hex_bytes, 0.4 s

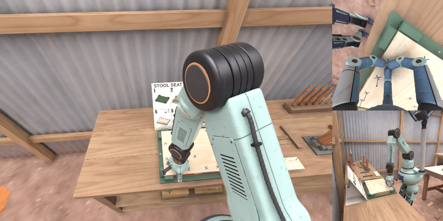R 58 742 260, 0 100 0, -8 0 100, 8, tips 0 -13 131, 8 4 127, -12 7 131. Base. Head -5 48. Camera 1564, 0 74 67, 100 0 0

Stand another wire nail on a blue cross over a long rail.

800800800800800800D5C8007F3804865843839800800800800800800800800
